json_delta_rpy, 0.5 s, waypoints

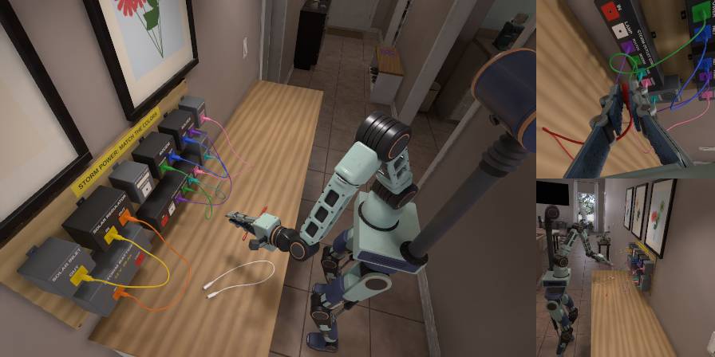R 532 193 245, 86 -37 -36, 30 -20 93, 10. Base. Camera 338 694 992, 12 -69 -71, -97 -24 7

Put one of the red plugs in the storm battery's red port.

{"arm": {"position": {"x": -0.1, "y": 0.0, "z": 0.1}, "grip": 0.00}, "base": {"forward": -0.1, "left": 84.0, "turn_left": 0.2}}
